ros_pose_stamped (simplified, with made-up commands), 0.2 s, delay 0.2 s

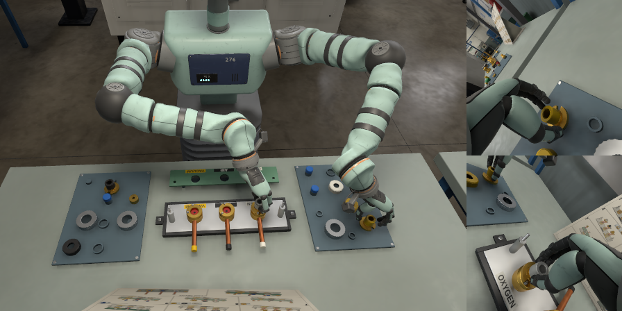R 543 86 72, 0 5 -100, 92 40 2, 17, tips 12 25 104, 20 54 106, 5 56 105. L 593 374 41, 0 0 -100, -26 -97 0, 40, tips 13 -13 104, 20 -65 105, 6 -66 106. Base. Camera 988 -31 771, -65 7 -75, 7 100 2
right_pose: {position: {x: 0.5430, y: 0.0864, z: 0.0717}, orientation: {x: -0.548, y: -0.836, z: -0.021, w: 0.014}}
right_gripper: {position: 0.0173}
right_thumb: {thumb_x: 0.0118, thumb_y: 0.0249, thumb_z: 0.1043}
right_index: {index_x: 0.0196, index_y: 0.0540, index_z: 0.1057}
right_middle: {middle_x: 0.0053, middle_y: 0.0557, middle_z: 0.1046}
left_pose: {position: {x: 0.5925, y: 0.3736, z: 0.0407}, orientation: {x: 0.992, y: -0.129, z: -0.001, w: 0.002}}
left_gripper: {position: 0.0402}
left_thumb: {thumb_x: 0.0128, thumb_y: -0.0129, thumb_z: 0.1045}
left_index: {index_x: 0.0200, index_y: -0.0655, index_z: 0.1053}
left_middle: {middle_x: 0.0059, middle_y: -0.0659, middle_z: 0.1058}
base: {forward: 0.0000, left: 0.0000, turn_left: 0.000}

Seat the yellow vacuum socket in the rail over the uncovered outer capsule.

right_pose: {position: {x: 0.5429, y: 0.0862, z: 0.0713}, orientation: {x: -0.548, y: -0.836, z: -0.021, w: 0.014}}
right_gripper: {position: 0.0026}
right_thumb: {thumb_x: 0.0143, thumb_y: 0.0430, thumb_z: 0.0983}
right_index: {index_x: 0.0178, index_y: 0.0422, index_z: 0.1019}
right_middle: {middle_x: 0.0046, middle_y: 0.0481, middle_z: 0.1018}
left_pose: {position: {x: 0.5925, y: 0.3734, z: 0.0409}, orientation: {x: 0.992, y: -0.129, z: -0.002, w: 0.003}}
left_gripper: {position: 0.0288}
left_thumb: {thumb_x: 0.0128, thumb_y: -0.0189, thumb_z: 0.1045}
left_index: {index_x: 0.0200, index_y: -0.0604, index_z: 0.1053}
left_middle: {middle_x: 0.0059, middle_y: -0.0599, middle_z: 0.1047}
base: {forward: 0.0001, left: 0.0002, turn_left: 0.000}
